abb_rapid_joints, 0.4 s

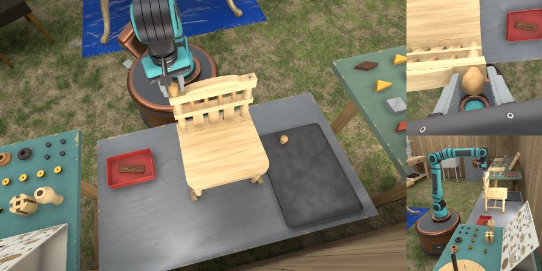R joints 71 3 87 0 89 167, 264 -593 429, 0 0 -100, -85 -52 0, 40. Base. Camera 460 -1000 970, -13 45 -88, 98 18 -6
MoveAbsJ [71.1,2.8,87.4,0.1,89.4,167.4], vmax, fine, tool0;
g_MoveTo 39.7;
Set_base [0.0,0.0,0.0];

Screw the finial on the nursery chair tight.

MoveAbsJ [71.1,2.9,87.2,0.1,89.6,138.0], vmax, fine, tool0;
Set_base [0.1,0.0,0.0];
